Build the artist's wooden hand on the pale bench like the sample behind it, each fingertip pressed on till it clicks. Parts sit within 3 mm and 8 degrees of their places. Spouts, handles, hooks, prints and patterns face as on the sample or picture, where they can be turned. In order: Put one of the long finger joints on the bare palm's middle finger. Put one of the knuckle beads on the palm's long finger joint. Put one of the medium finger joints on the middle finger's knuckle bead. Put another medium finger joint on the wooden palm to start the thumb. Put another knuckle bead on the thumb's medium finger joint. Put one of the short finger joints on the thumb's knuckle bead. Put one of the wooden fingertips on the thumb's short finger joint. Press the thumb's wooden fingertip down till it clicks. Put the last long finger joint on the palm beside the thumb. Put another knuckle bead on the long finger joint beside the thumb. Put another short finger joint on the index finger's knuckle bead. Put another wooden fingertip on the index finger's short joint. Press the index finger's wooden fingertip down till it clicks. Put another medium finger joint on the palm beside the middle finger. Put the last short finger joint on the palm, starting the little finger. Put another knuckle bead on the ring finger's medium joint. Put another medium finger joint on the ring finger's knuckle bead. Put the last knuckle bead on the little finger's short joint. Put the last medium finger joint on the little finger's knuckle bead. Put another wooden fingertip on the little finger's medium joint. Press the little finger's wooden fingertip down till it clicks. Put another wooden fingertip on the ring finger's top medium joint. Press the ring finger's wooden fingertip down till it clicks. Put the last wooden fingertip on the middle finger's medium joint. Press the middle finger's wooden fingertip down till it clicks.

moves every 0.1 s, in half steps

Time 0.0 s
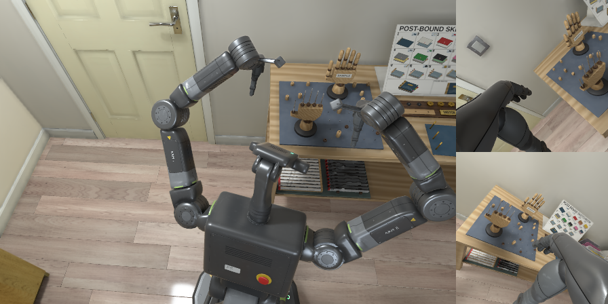C555 R590692400500600500531500595096t515488623i521606624m504606625r487607622l472604602e629697343 L519695458500600500469500405096t515512623i521394624m504394625r487393622l472396602e448692420

R499498498 L499498498
B500498501
B501493505
B503486510
B505478515
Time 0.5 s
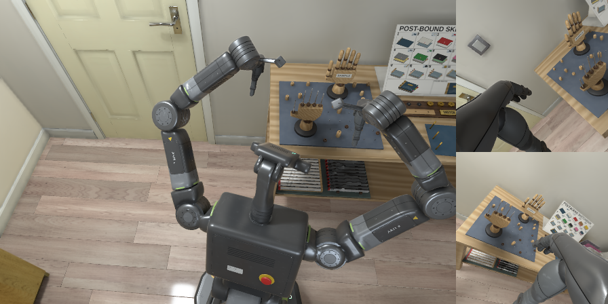C555 R591692401500600500529500596096t515488623i521606624m504606625r487607622l472604602e632697345 L519695458500600500471500404096t515512623i521394624m504394625r487393622l472396602e449692419

L503498498 B507471520
B508464525
B510458530
B511452534
B513447537
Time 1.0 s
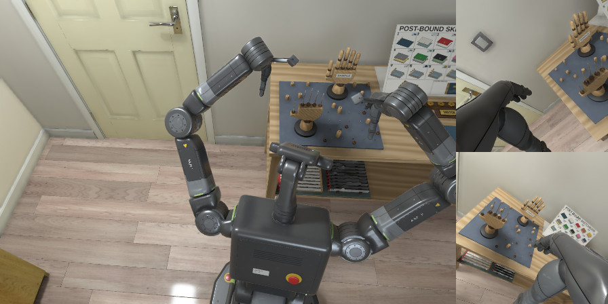C555 R604692408500600500519500598096t515488623i521606624m504606625r487607622l472604602e648697355 L526695457500600500481500402096t515512623i521394624m504394625r487393622l472396602e460692412

B514442541
R501498497 B516437544
B516434546
B517432548
B518429551
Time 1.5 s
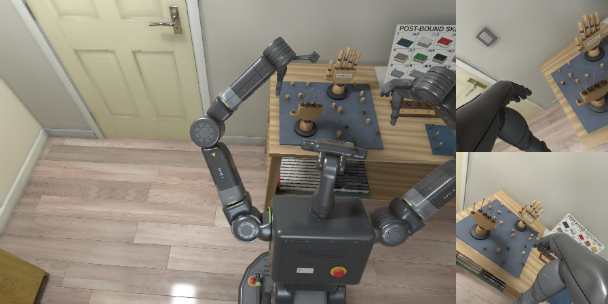C555 R620692420500600500505500600096t515488623i521606624m504606625r487607622l472604602e674697376 L537695457500600500495500400096t515512623i521394624m504394625r487393622l472396602e479692402

B518428551
B518427551
B519426552
B519427552
B518429550
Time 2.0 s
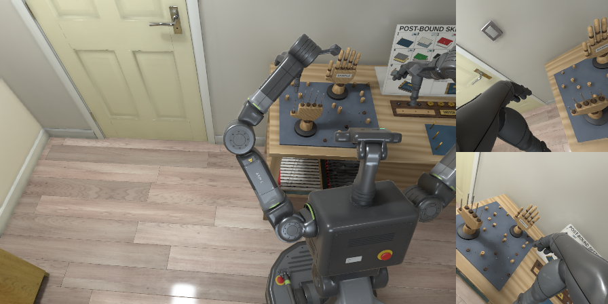C555 R639692439500600500486500599096t515488623i521606624m504606625r487607622l472604602e699697405 L549695460500600500514500401096t515512623i521394624m504394625r487393622l472396602e502692395

B517431549
B516435546
B515438544
B515441541
B513446538
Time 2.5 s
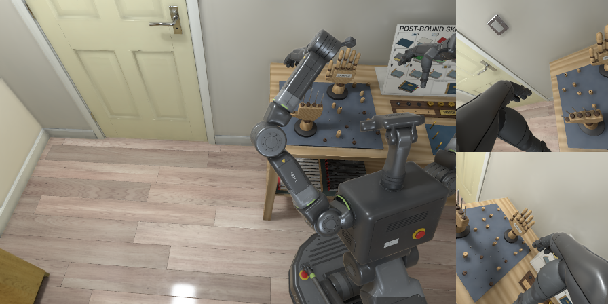C555 R652692460500600500469500595096t515488623i521606624m504606625r487607622l472604602e716696435 L561695465500600500531500405096t515512623i521394624m504394625r487393622l472396602e524692392

B511453533
B510458530
B508464525
B506471520
B505478515
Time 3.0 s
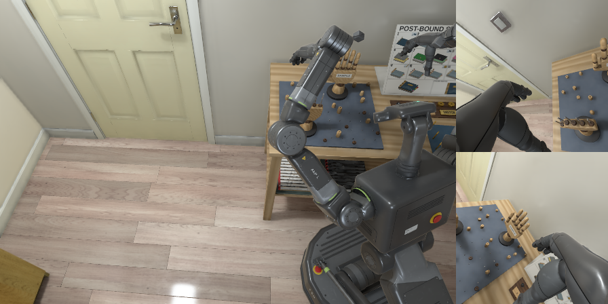C555 R658692472500600500460500592096t515488623i521606624m504606625r487607622l472604602e724696454 L566695468500600500540500408096t515512623i521394624m504394625r487393622l472396602e537692392

B504485511
hold
hold
hold
hold
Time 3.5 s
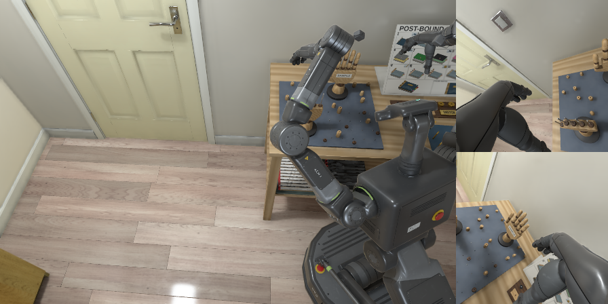C555 R658692473500600500459500591096t515488623i521606624m504606625r487607622l472604602e726696457 L566695468500600500541500409096t515512623i521394624m504394625r487393622l472396602e540692393

hold
hold
hold
hold
R488512493500502500500t500501500i500499500m500499500r500499500l500499500 L485500495500504500500t500499500i500501500m500501500r500501500l500501500
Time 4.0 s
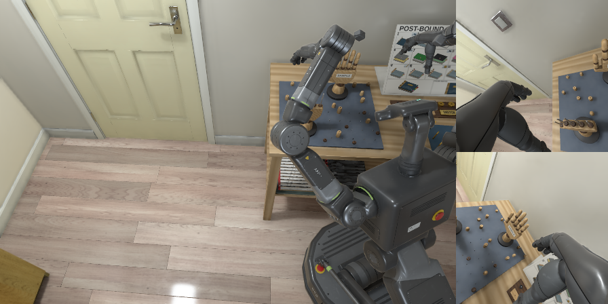C555 R658692473500600500459500591096t515488623i521606624m504606625r487607622l472604602e726697457 L567695468500600500541500409096t515512623i521394624m504394625r487393622l472396602e540692393

R477530491500506500500t500506501i500494501m500493500r500493500l500495503 L468502494500512500500t500494501i500506501m500507500r500507500l500505503
R461556487500510500500t500512501i500489501m500488500r500488500l500492504 L440508491500520500500t500489501i500511501m500512500r500512500l500508504
R447572484500514500500t500515501i500486501m500488500r500488500 L420510490502528499500t500485501i500514501m500512500r500512500
R437586479500518500500t500513500i500488500m500488500r500488500l501493503 L404512488502532499500t500487500i500512500m500512500r500512500l501507503
R434590478500518500500t500512500i500489500m500488500r500488500l501493503e468498516 L399512487500534500500t500488500i500511500m500512500r500512500l501507503e456538476
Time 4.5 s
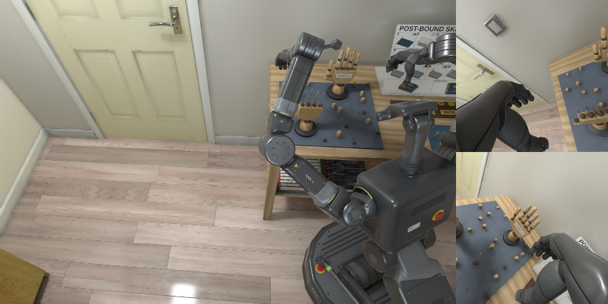C555 R646710470500600500470500595069t515505624i521588626m504590625r488590622l472594607e722698461 L549698467500600500520500402069t515495624i521412626m504410625r488410622l472406607e530699389

R435592477500518500500t500513500i500489500m500488500r500488500l500489503e460494516 L399512487500536500500t500487500i500511500m500512500r500512500l500511503e464534478
R438590478500518500500t500513500i500488500m500488500r500488500l500486501e451494517 L400512488501536502500t500487500i500512500m500512500r500512500l500514501
R437592479500518500500t500511500i500488500m500488500r500488500l500488500e439496520 L400514488501536502500t500489500i500512500m500512500r500512500l500512500
R436592482500518500500t500509500i500493500m500489500r500489500l500490499e430498521 L400514488500536500500t500491500i500507500m500511500r500511500l500510499
R438592481501518502500t500502500i500494500m500495500r500495500l500495500e422498519 L404512488500534500500t500498500i500506500m500505500r500505500l500505500
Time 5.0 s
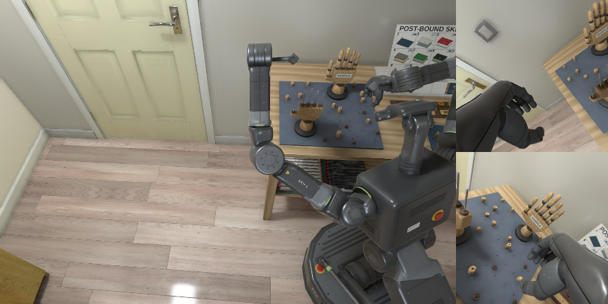C555 R629734465501600500486500599034t515522624i521572626m504571625r488571622l472575609e709697465 L522702464501600500489500401035t515478625i521428626m504429625r488429622l473425609e523706386

R439590480501518502500t500502500m500496500r500497500l500495500e416500518 L414510489501530502500t500498500m500504500r500503500l500505500
R438592478500518500500t500504499i500496499e408504516 L435506492501524502500t500497499i500503499
R439592480500518500500t502520495i500489497m500494498e402510513 L458504494501516502500t501480495i500511497m500506498
R443592482500516500500t500502500i500498500m500499500l500499500e405518511 L482502497501508502500t500499500i500501500m500501500l500501500
R450584485501514502500t499496501i500503501m500501500e413522508 Lt501489497i500506499m500503499
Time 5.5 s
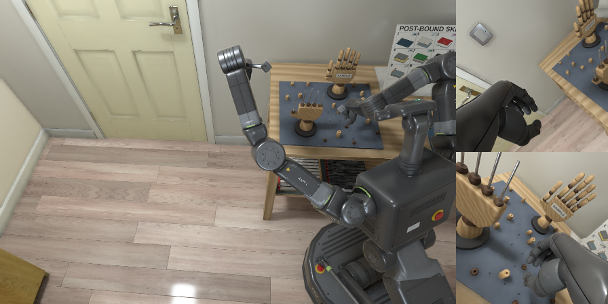C555 R613758460501600500501500600019t516531623i521564625m504567625r488570622l472572609e686698469 L509704463500600501473501404020t515469623i521435624m504433625r488430622l472428609e525706389

R466568488501510502500t499491502e435522506 Lt499508502i500495501m500497501
R483546492499506503500 L503496498498500501500i500496501
R495524496 Lt499508502
hold
hold
hold
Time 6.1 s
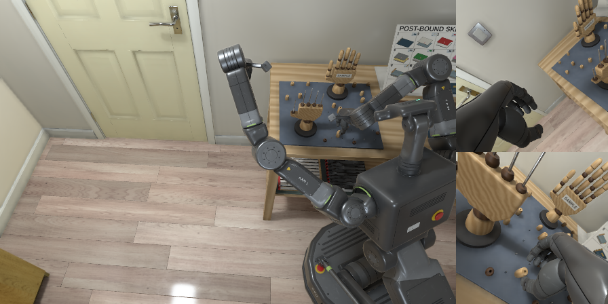C555 R609767459500600500505500600029t515525624i521569625m504569625r488569622l472572609e676702470 L509703463500600500473500404028t515475624i521432625m504431625r488430622l472428609e525706390

hold
L504498500
R504496500 L506496498
L506494498
R503496498
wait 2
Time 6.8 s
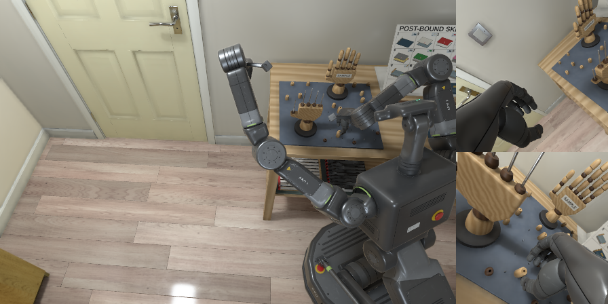C555 R610767459500600500505500600029t515525624i521569625m504569625r488569622l472572609e677701470 L509703463500600500473500404028t515475624i521432625m504431625r488430622l472428609e526706390

R502512499
R502528499
R502538499
R502534499
R503520498
